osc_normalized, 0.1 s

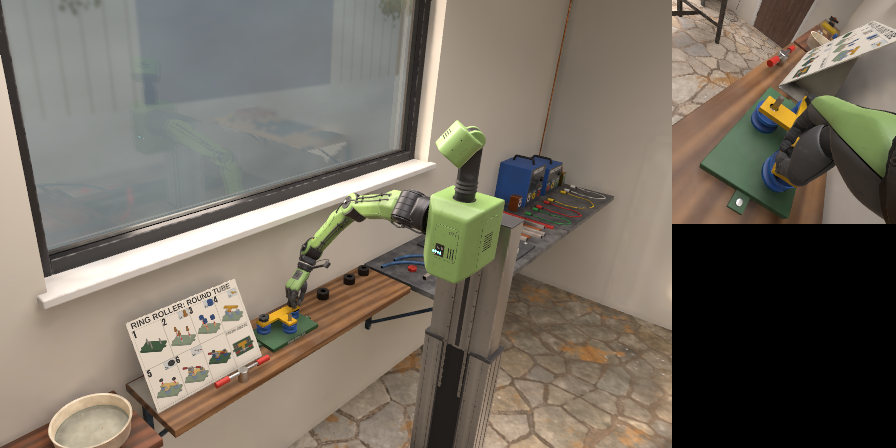R 122 -614 87, 1 4 -100, 100 5 1, 0, tips 17 45 118, 16 66 124, 6 43 71, -10 41 63. Base. Camera 1440 674 1243, -70 -59 -40, -66 75 5

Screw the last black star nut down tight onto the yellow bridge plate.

[0.000, 0.003, -0.001, 0.003, 0.002, 0.006, 0.31, 0.000, -0.018, 0.000, 0.000, 0.009, -0.001, 0.000, 0.000, 0.000, 0.000, 0.000, 0.000, 0.000, 0.000, 0.000]
